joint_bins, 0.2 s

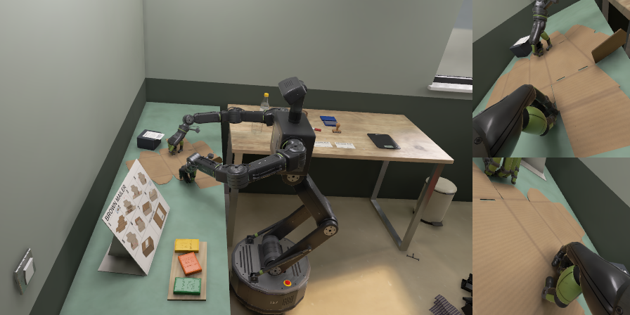R joints 70 37 -69 54 96 -56 -41, 641 -248 -1, 2 1 -100, 67 74 2, 12, tips 17 28 106, 17 66 108, 6 43 74, -10 40 66, -21 39 60. L joints 83 32 -97 83 102 -44 -11, 529 48 15, -14 -8 -99, -54 84 1, 0, tips 14 -44 121, 22 -53 125, 3 -47 124, -13 -50 121, -28 -89 109. Torso joints 402. Base. Camera 458 1694 1130, -8 -86 -50, -99 4 9

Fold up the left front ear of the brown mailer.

128 128 128 128 128 128 128 41 128 128 128 128 128 128 128 128 128 128 128 128 128 128 128 128 128 128 128 128 128 128 1 128 128 128 128 128 128 128 128 128 128 128 128 128 128 128 128 128 128 128
